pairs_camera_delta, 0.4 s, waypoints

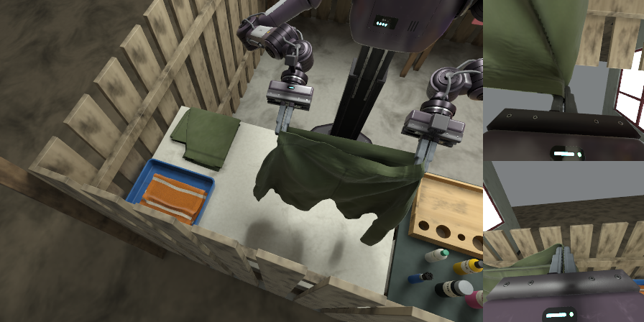R 99 -77 742, -27 95 -18, -95 -22 22, 3. L 402 14 664, -37 92 -15, 91 32 -25, 2. Base. Camera 1211, -9 -45 -89

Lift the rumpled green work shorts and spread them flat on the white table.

R: position x=-3 y=+0 z=+1 rotation rx=+0.0 ry=+0.1 rz=+0.4 grip=-3 | L: position x=+2 y=+1 z=-1 rotation rx=-0.2 ry=+0.2 rz=-0.2 grip=-2
